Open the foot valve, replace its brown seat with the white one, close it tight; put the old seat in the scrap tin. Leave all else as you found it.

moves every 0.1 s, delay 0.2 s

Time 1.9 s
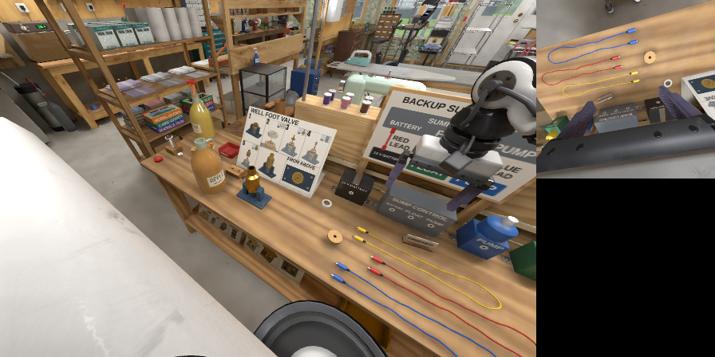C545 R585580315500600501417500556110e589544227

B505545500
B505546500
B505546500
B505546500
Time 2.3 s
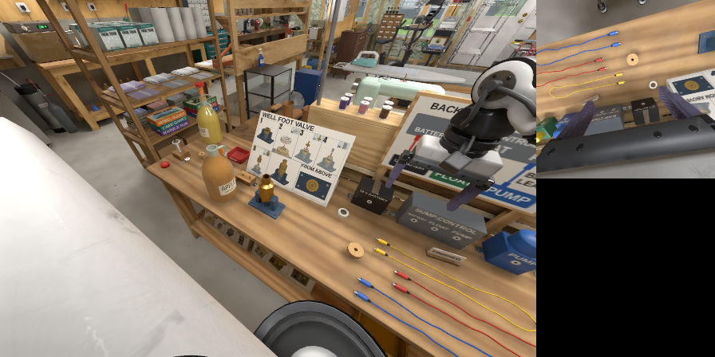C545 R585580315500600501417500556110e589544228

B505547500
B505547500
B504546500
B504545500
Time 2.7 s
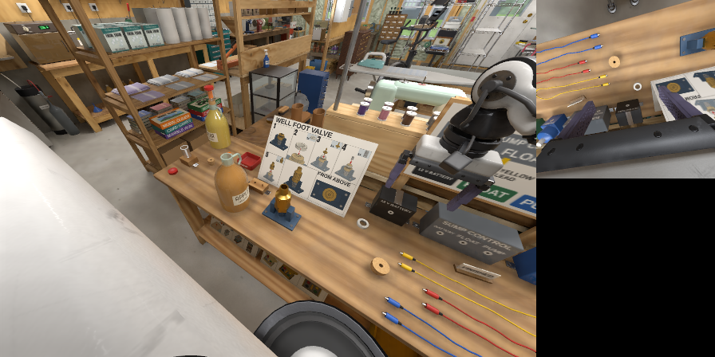C545 R585580315500600501417500556110e589544228

B505544500
B505543500
B504542500
B504540500
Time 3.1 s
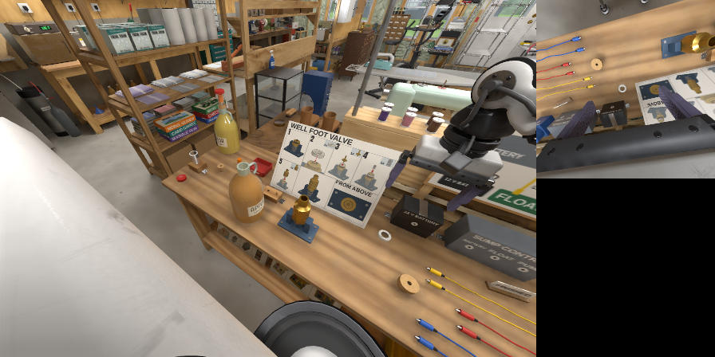C545 R585580315501600501417500556110e589544228

B504538500
B504536500
B504534500
B503532500
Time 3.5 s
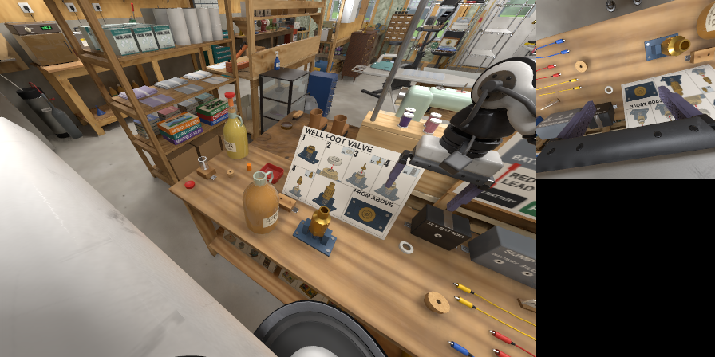C545 R585580314500600501417500556110e589544227

B503529500
B503526500
B503523500
B502520500
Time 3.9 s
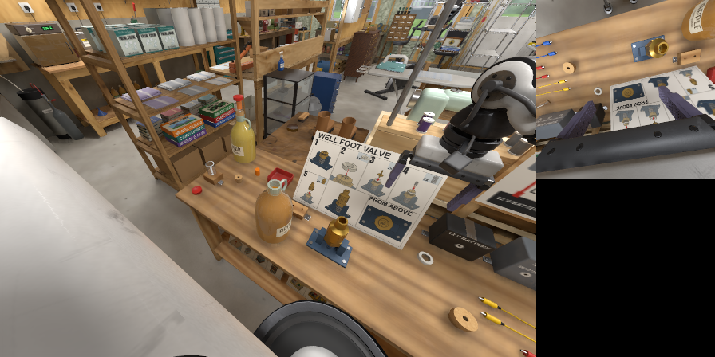C545 R585580314501600501417500556110e590544227

B502517500
B501514500
B501511500
B501508500
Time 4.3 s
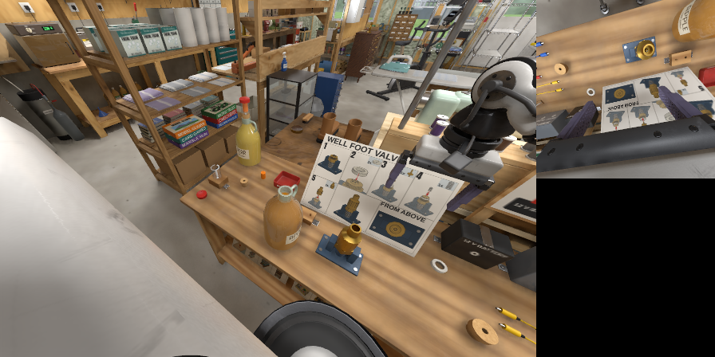C545 R585580315501600501417500556110e590544226

B501505500
hold
hold
hold
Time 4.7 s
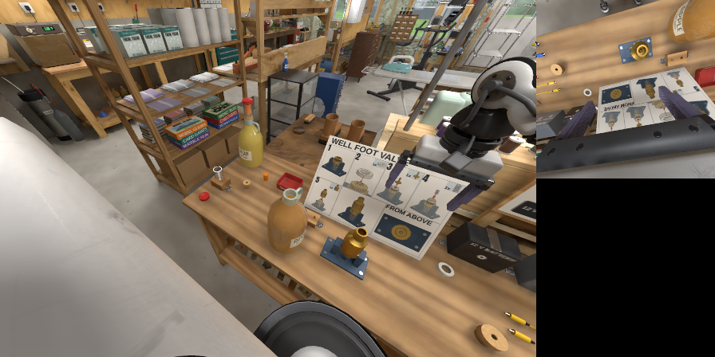C545 R585580314501600501417500556110e591544226

R497501499500517500500
R493502498499534500500
R491502497499543500500e497494497
R492503498500545500500e499499498
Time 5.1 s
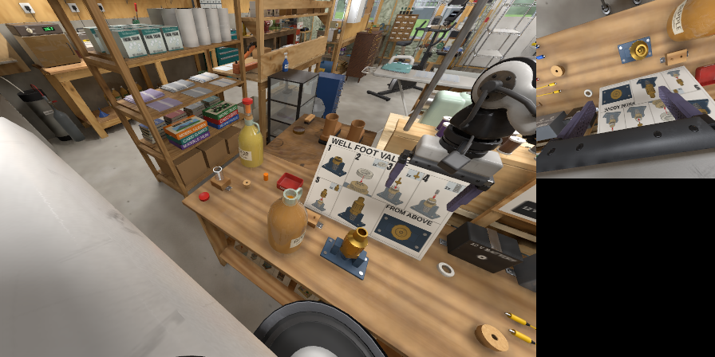C545 R584581314501600500427500568110e589541225

R492504498500545500500e501503498
R492503498500545500500e502505499
R491502498500545500500e501502498
R492503498500545500500e500501498
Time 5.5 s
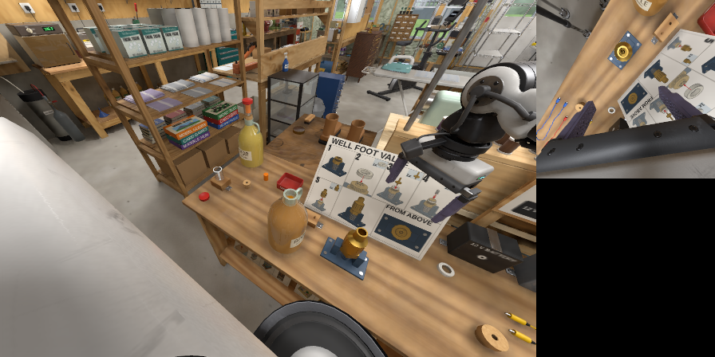C545 R581582313500600500483500599110e589542224

R492503497500545500500e499499497
R492503497500546500500e499500498
R492503497500546500500e499499498
R492503498500545500500e502504500
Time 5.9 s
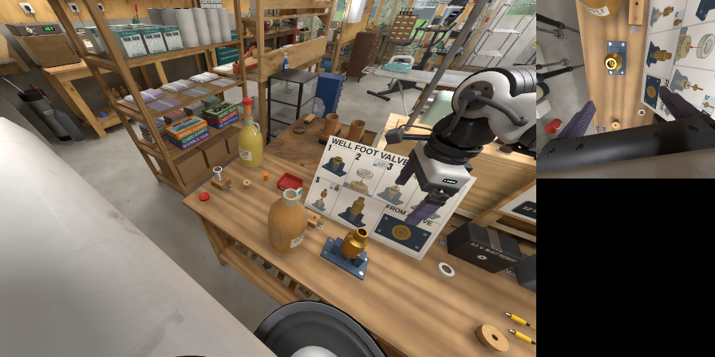C545 R577583312500600500547500588110e589541223

R492503498500545500500e502505500
R492504498500545500500e501504500
R492505498500545500500e500501499
R492506498500545500500e500500499
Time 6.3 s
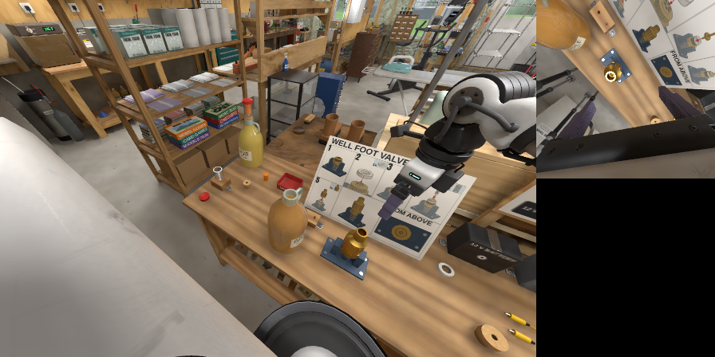C545 R574585311500600500592500540110e589542223

R492507498500545500500e502505500
R492507497499545500500e500501499
R492508498499545500500e501502500
R493509498500546499500e501502499
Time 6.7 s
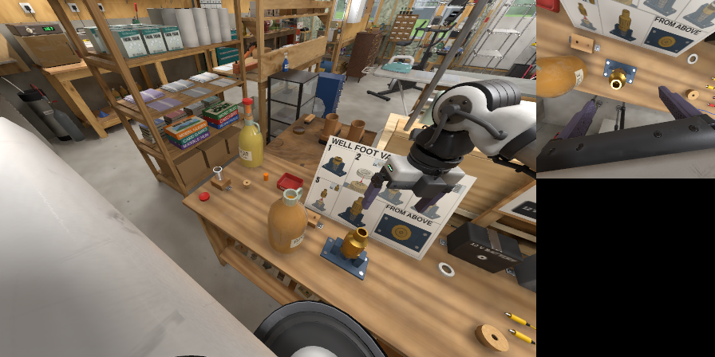C545 R570587310500600500597500476110e590543223

R493511498500545499500e503507500
R493512498500545500500e501503499
R493514498500545500500e503506500
R494517498500545500500e505511500
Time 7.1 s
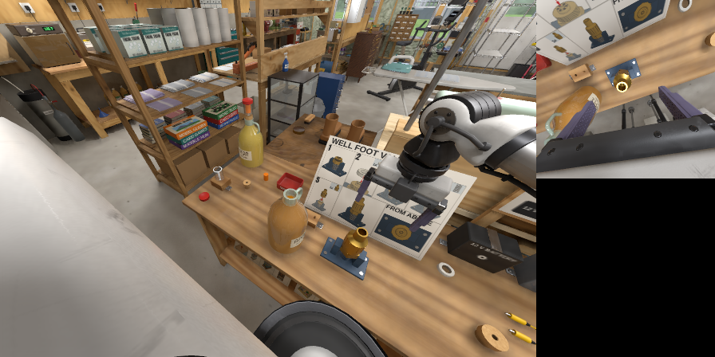C545 R567591309500600500562500421110e590545222

R494522499500545500500e504510502
R495526499500545500500e502506499
R496534499500543500500e505514501
R498541499500539500500e506515501
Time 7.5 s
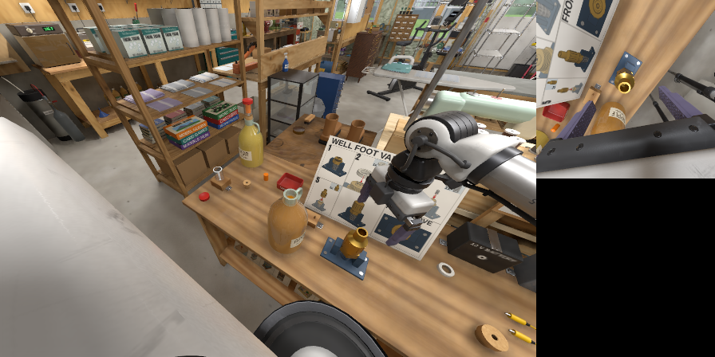C545 R565600309500600500500500400110e592548222

R499537500500530500500e503508502
R499527500500521500500e501503501
R499514500500511500500e501503501
hold
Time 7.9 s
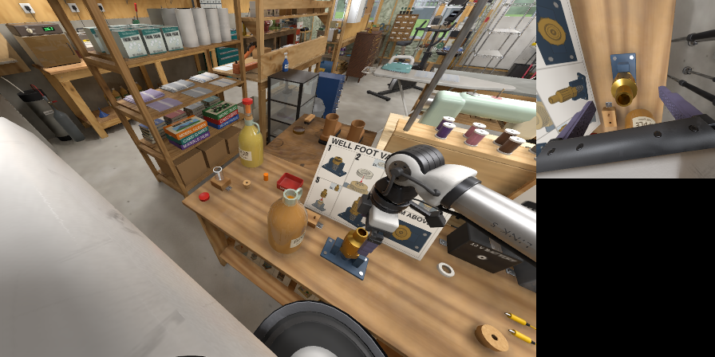C545 R564615309500600500452500412110e593552223

hold
hold
R501505501500505500465
R501510502500510500500
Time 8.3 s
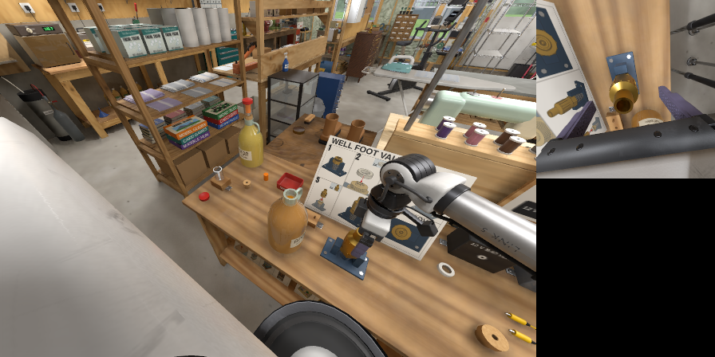C545 R564617309500600500446500416110e594553223

R500513502500513500500
R499514502500514500500
R500517501500514500500
R500520501500514500500
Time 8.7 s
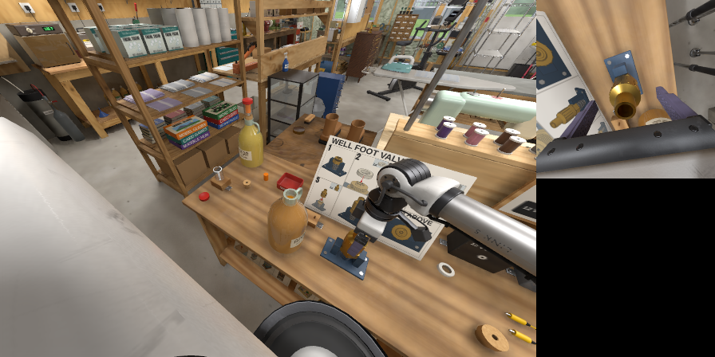C545 R564622309500600500432500426087e594553224

R500519501500512500500
R500515501500509499500
R500508500500505500500
hold
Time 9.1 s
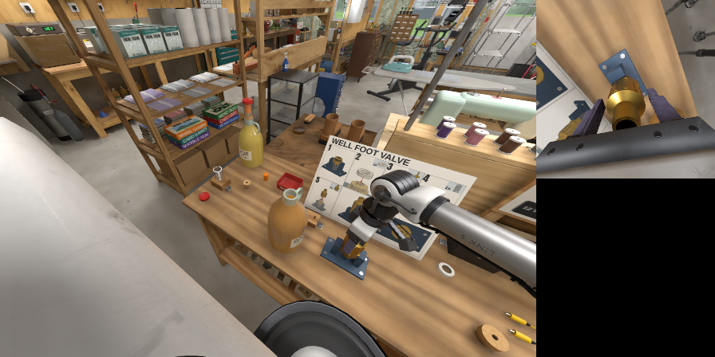C545 R564630310500600500421500439075e595554226

hold
R500500500500500500460
R500500500500500499460
R500500500500500499460
hold
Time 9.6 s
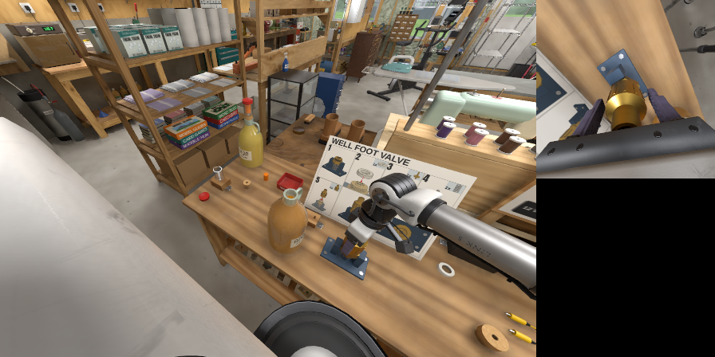C545 R564630310500600500420500441075e595554226

hold
R500500500500500501460
R500500500500500500490
R500500500500500500490
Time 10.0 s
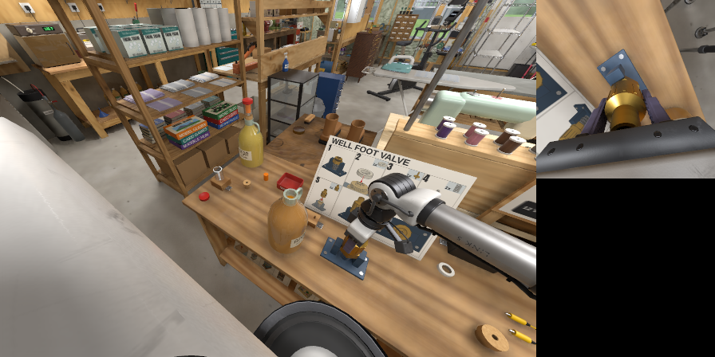C545 R564630310500600500420500441056e595554226

R500500500500500501490
hold
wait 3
R500500500500492501500
R500499500500481501500
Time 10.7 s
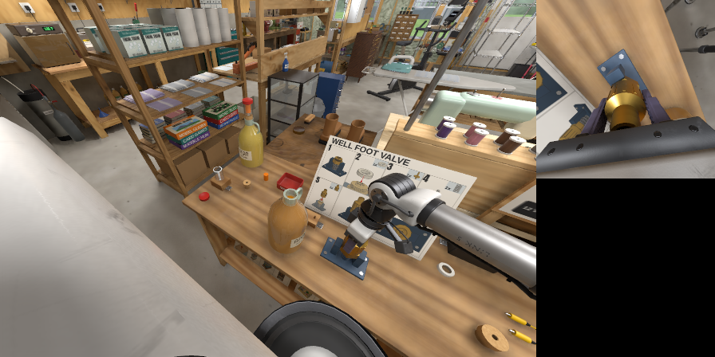C545 R564630310500600500420500440056e595554226

R500499500500465501500
R500499500500452501500e504515498
R500499500500446501500
R501499500500446501500
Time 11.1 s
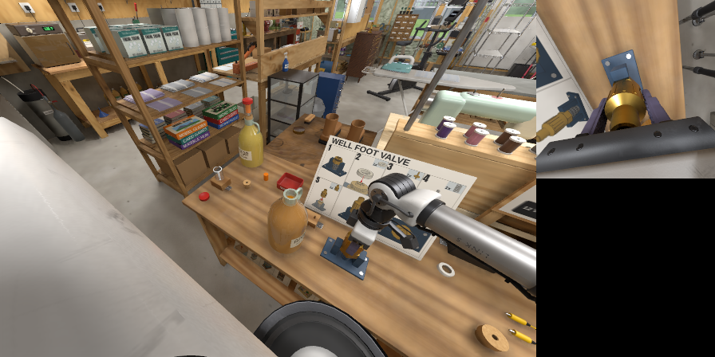C545 R564630309501600500454500411056e595557226

R501499500500446501500
R501499500500445501500
R501499501500445501500
R501500501500446501500
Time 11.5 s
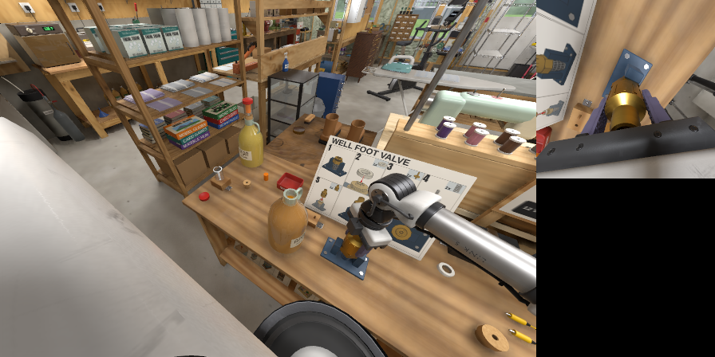C545 R564630309500600500531500405056e597562225

R501500501500446500500e503514500
R501500501500446500500
R501500501500445500500
R501500501500445501500
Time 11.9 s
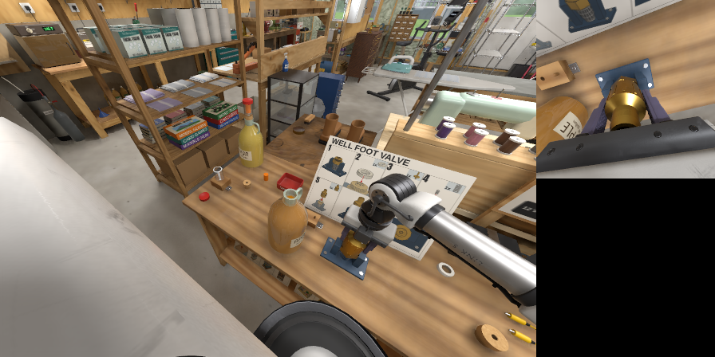C545 R564631309500600500590500456056e598568225

R501500501500446501500
R500500501500446501500
R500500501500445501500
R500500501500445501500
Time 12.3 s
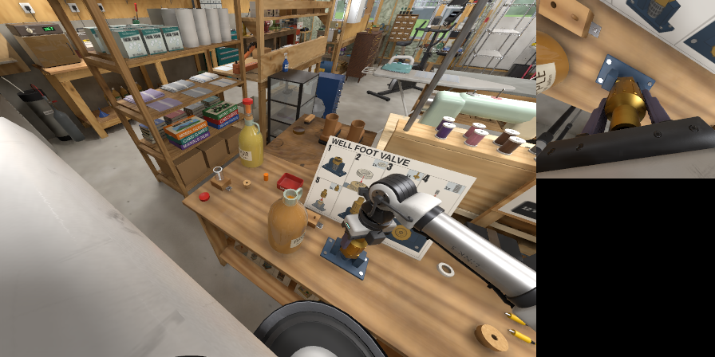C545 R564631309500600500594500533056e598571225

R500500501500446501500e501510501
R500500501500446501500
R500500501500445501500
R500500501500445501500
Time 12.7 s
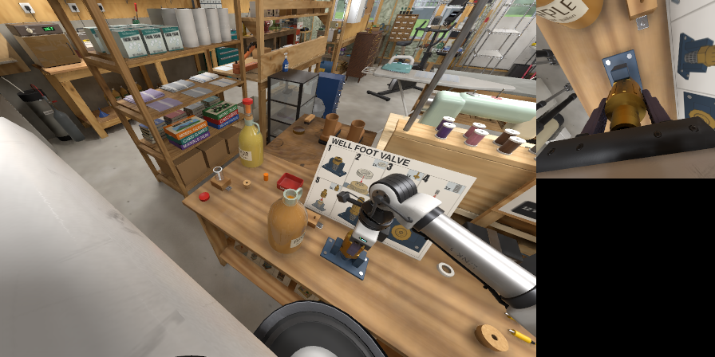C545 R564630309500600500543499590056e598574225

R500500501500445501500
R500500500500446500500
R500500500500446500500e500508502
R500500500499445500500
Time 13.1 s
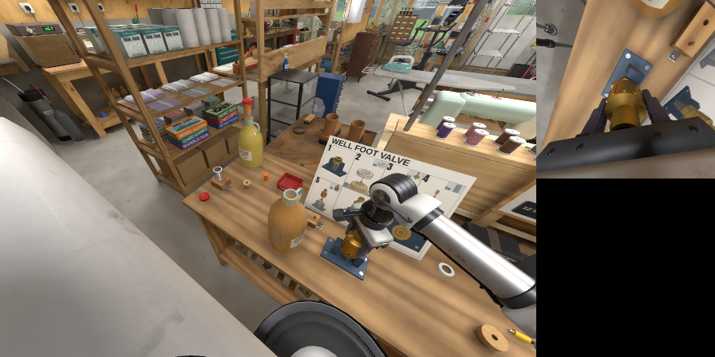C545 R564630309500600501465500594056e598577225

R500500500499445500500
R500501500500445500500
R500501500500446500500
R500501500500448500500
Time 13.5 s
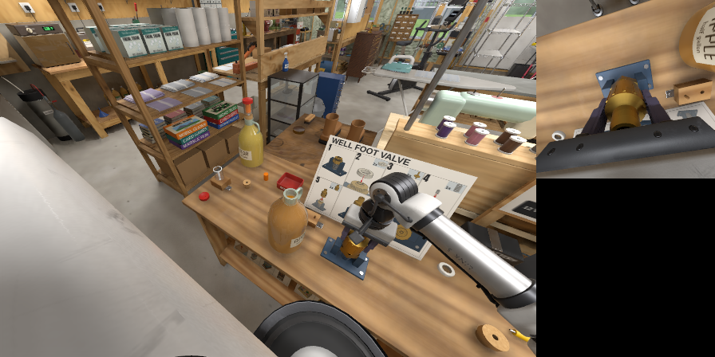C545 R564630310500600501408500540056e599579226

R500500500500459500500
R501500500500473500512
R501500500500487500500
hold
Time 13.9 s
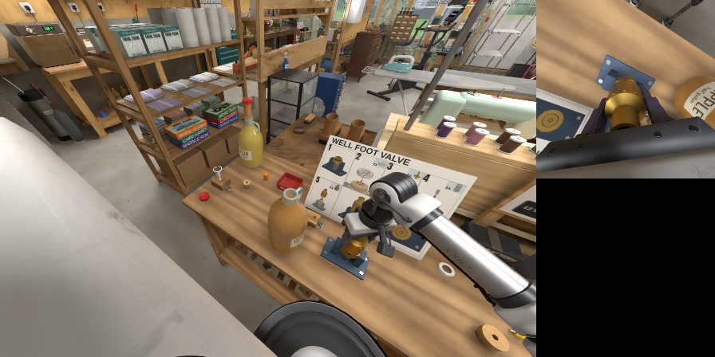C545 R564630310500600500402500482056e599580226

hold
R499500500500502500500
R499500500500514500500
R500500500499527500500e501500501
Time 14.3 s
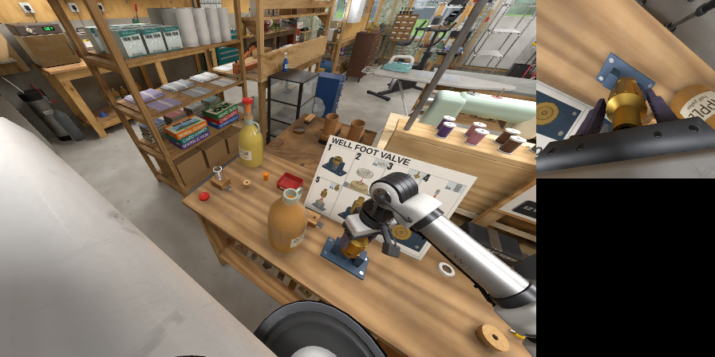C545 R564630310500600500402500479068e599580226

R500500500499540500500
R500500500500549500500
R500500500500553500500
R500500499500553500500
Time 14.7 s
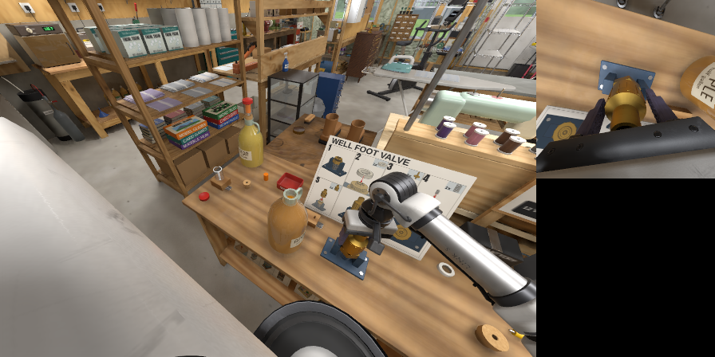C545 R564630310500600500405500532068e599580226

R500500500500553500500
R500500500500553500500e500497498
R500500500500554500500
R500500500500554500500
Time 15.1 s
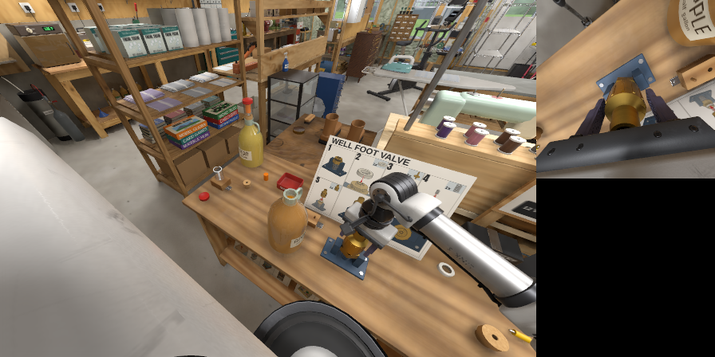C545 R564630310500600500455500589068e599577226

R500500500500553500500
R500500500500553500500
R500500500500553500500
R500500500500553500500e499494500
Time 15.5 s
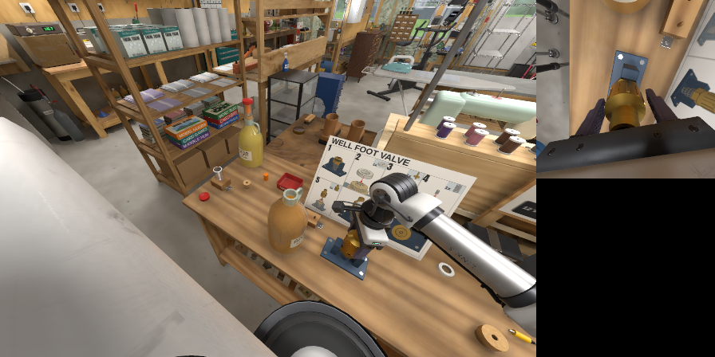C545 R564630310500600500531500595068e598574225

R500500500500554500500
R500500500499554500500
R500500500499553500500e499492502
R499500500500553499500
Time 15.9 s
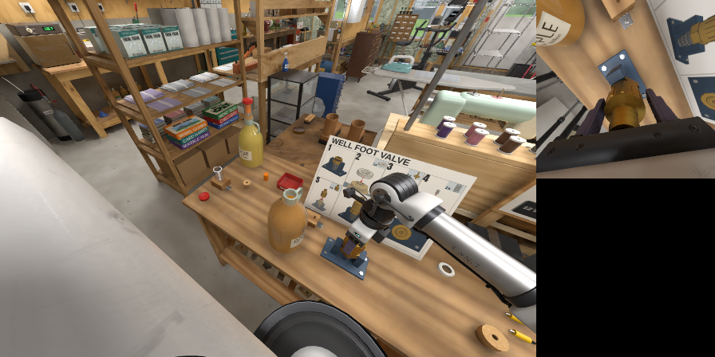C545 R564630310500600500589500546068e598571225

R500500500500553499500
R500499500500553500500e499493499
R500500500500554500500
R500500500500552500500
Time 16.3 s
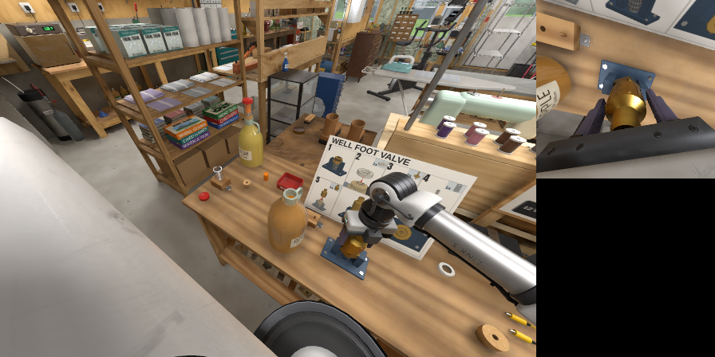C545 R564630310500600500596500471068e598567225

R500500500500545500500
R500500500500536500500
R500500500500521500500
hold
